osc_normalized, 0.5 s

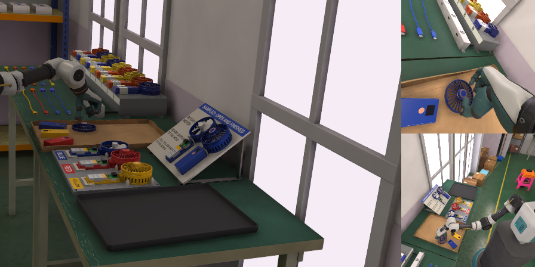R 629 -207 41, 0 0 -100, 99 17 0, 21, tips 16 22 107, 17 72 108, 6 44 74, -10 40 66, -22 39 60. Base. Camera -831 -1784 645, 78 56 -28, 60 -79 9

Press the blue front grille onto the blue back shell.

[-0.010, -0.007, -0.144, 0.000, 0.000, 0.000, 0.56, 0.000, 0.000, 0.000, 0.000, 0.000, 0.000, 0.000, 0.000, 0.000, 0.000, 0.000, 0.000, 0.000, 0.000, 0.000, 0.000, 0.000, 0.000]
